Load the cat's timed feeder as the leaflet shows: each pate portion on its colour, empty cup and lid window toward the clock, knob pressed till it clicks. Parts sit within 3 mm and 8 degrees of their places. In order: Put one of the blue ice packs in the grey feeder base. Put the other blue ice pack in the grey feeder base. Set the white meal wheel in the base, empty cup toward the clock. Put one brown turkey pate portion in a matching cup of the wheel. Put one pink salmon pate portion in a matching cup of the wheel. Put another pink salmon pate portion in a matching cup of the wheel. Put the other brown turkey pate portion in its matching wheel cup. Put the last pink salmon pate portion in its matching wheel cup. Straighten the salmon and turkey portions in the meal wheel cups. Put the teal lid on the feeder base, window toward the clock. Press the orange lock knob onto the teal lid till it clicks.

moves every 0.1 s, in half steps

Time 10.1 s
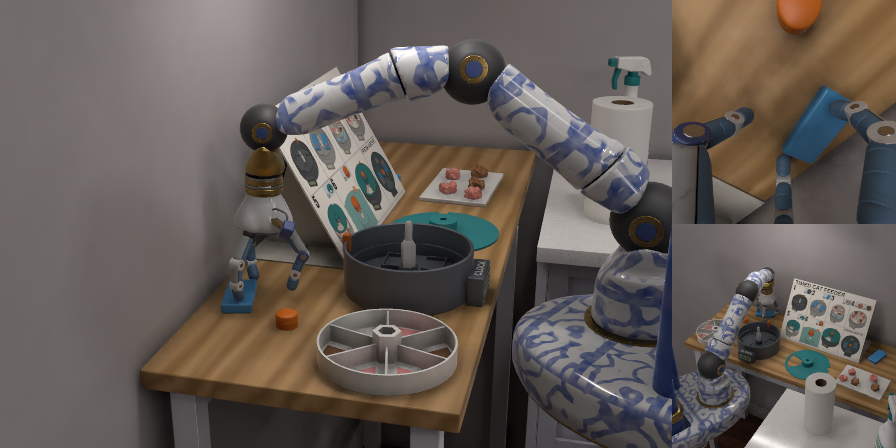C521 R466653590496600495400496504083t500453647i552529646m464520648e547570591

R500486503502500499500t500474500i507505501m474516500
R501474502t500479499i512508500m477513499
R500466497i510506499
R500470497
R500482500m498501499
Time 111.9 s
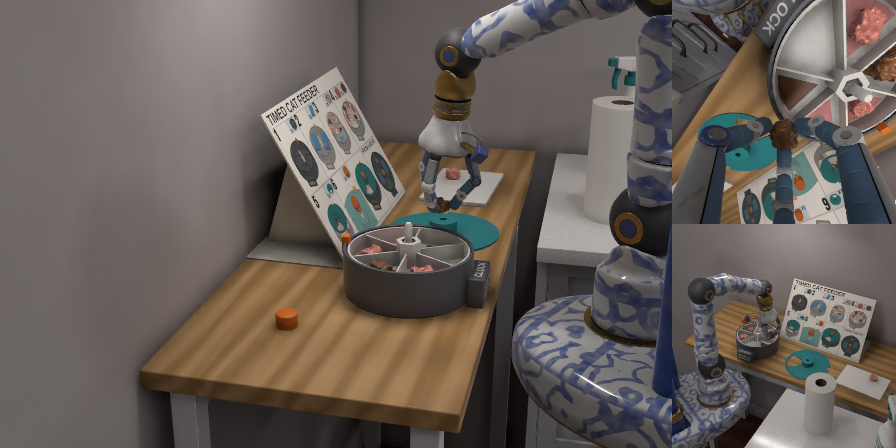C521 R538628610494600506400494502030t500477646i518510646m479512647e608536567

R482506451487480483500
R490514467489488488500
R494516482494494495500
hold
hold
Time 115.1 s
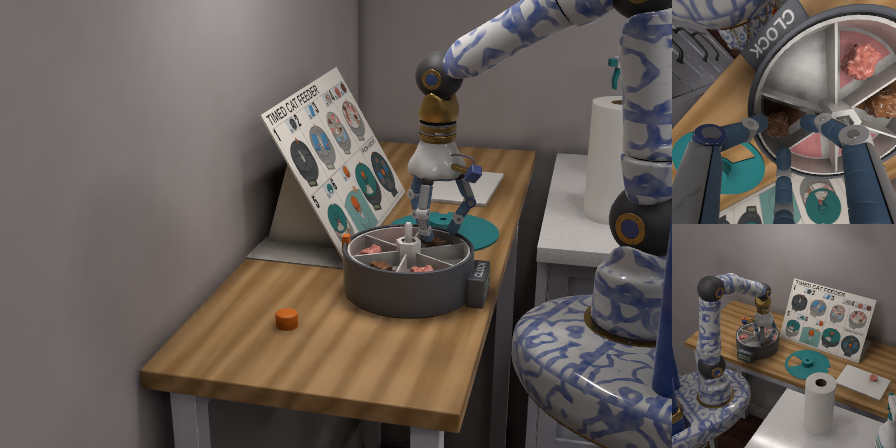C521 R537637605500600500400500494039t500472647i524514647m476514647e601537574

R507518512t500503499i496497499m504498499
R504514505t500502499i498499499m502499499
R501508502t500501500i499499499m501499499
Rt500502501i496498499m504498499
hold
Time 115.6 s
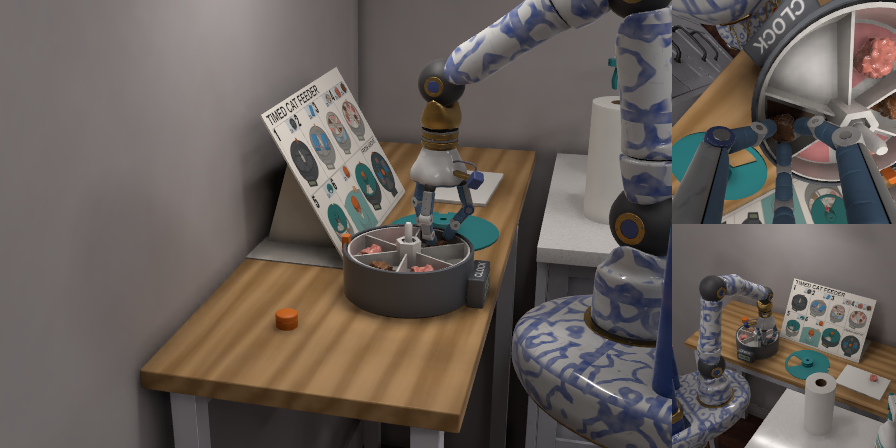C521 R537640606499600499400499494023t500482646i517510646m483510646e600537575

R500500500
Ri498499500
Rm501499500
hold
hold
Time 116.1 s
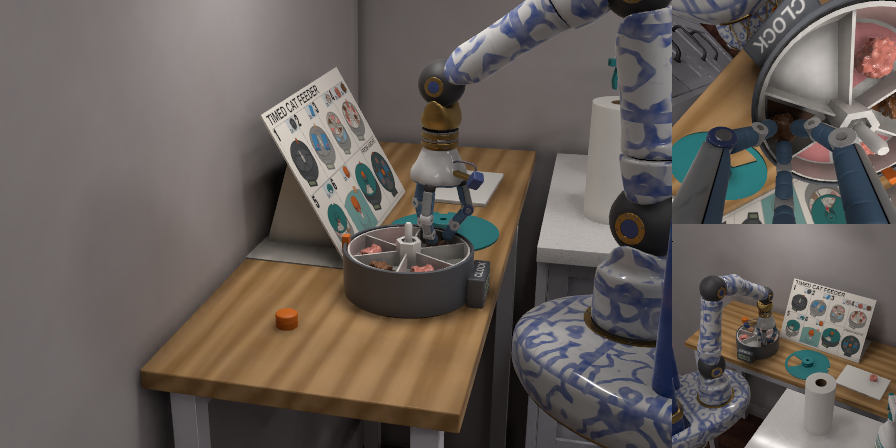C521 R537640606499600500400499494018t500483646i514508646m485509646e600537575

hold
hold
hold
hold
hold
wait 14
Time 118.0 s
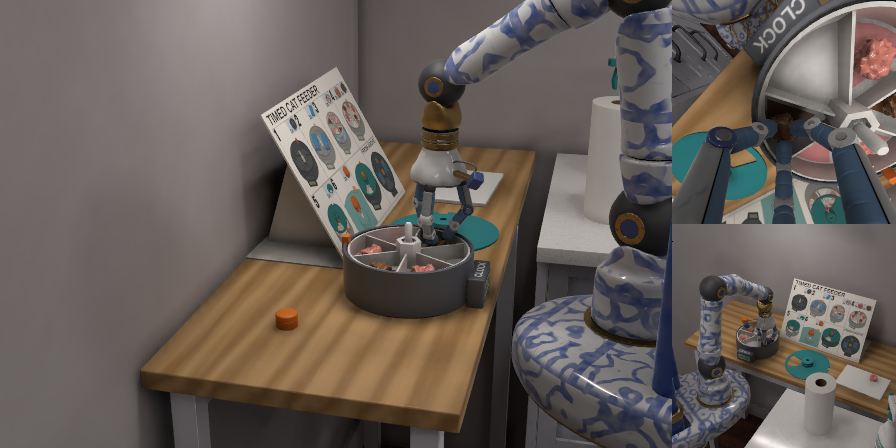C521 R537640606499600500400499494018t500483646i514508646m485508646e600537575

hold
hold
hold
hold
hold
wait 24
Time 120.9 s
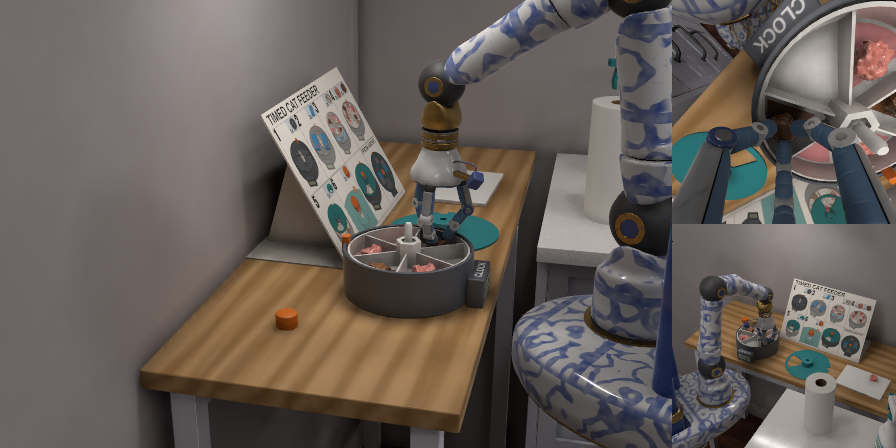C521 R537640606499600500400499494018t500483646i514508646m485508646e600537575

hold
hold
hold
hold
hold
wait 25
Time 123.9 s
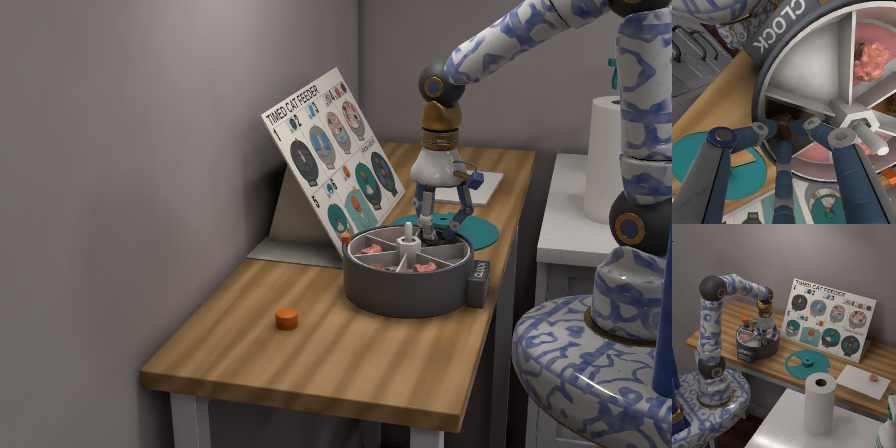C521 R537640606499600500400499494018t500483646i514508646m485508646e600537575

R499500496
R497500492499498498500
R494500489t500501500i499499500m501499500
R493500488500500500500
R494500489
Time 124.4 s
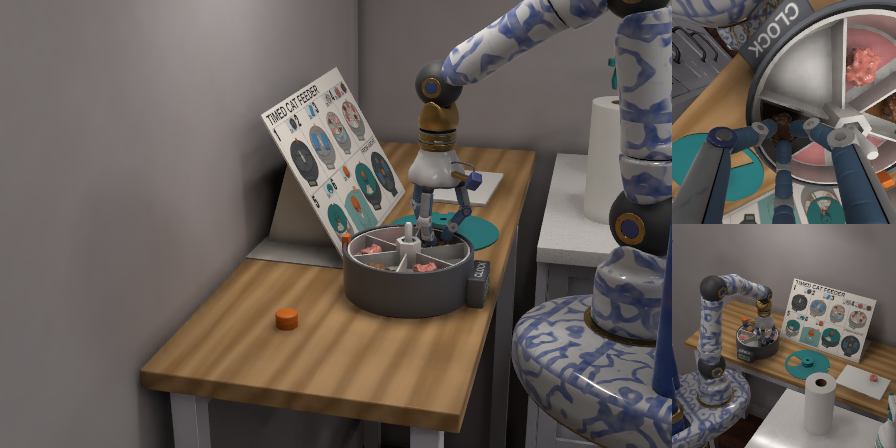C521 R536640604500600499400500494017t500483646i514508646m486508646e600537575

R496500491
Rm501500500
R499500498t500499500i501501500m500501500
R500498500i502501501m499501501
R500496500t500497500i504503501m497502501
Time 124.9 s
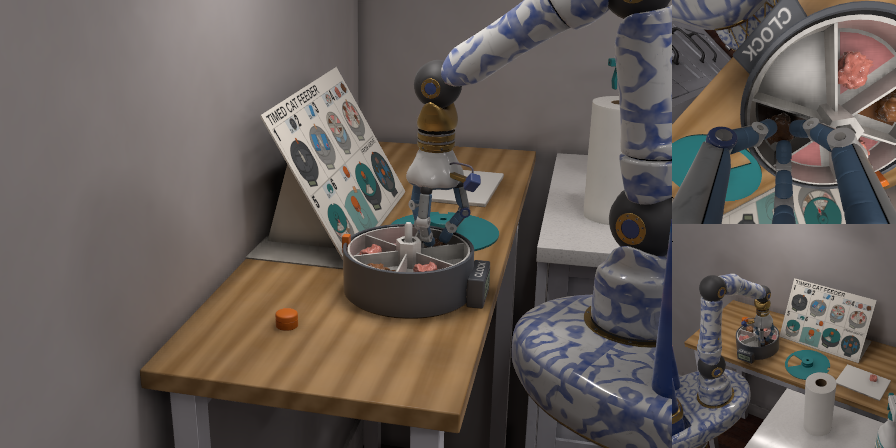C521 R536640603500600499400500494018t500482646i514508646m485508646e600537575

R500492500
R500488500t500497500i503502500m497502500
R500486503t500493500i507504500m493504500
R504486505
R504490505
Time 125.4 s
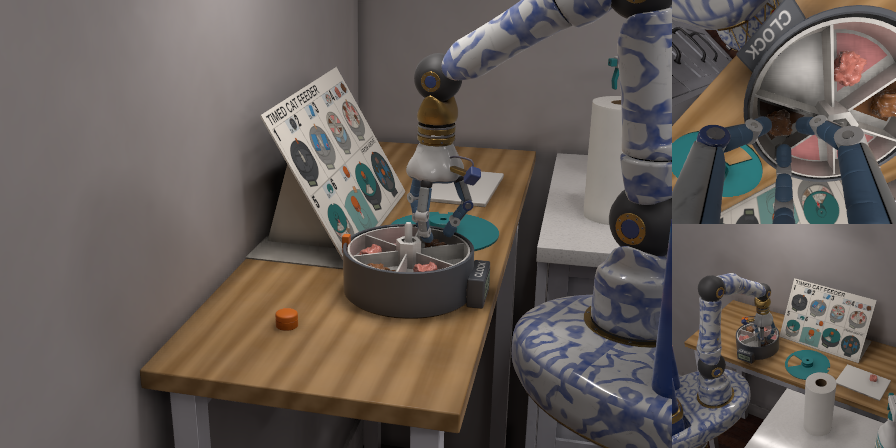C521 R536637604500600499400500494034t500475646i521513646m479512647e601537574

R504494505
hold
hold
hold
R502512499t500504500i496497500m505497500
